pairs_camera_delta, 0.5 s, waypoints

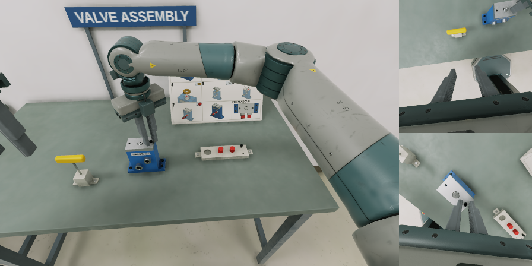R -156 20 589, 0 72 69, 75 -46 48, 17. L -355 30 350, 0 73 69, 100 -5 6, 48. Camera 559, 0 -73 -69

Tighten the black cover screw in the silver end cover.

R: position x=+0 y=-1 z=-1 rotation rx=+0.0 ry=+0.1 rz=+0.0 grip=-17 | L: position x=+0 y=+0 z=+0 rotation rx=+0.0 ry=-0.1 rz=+0.1
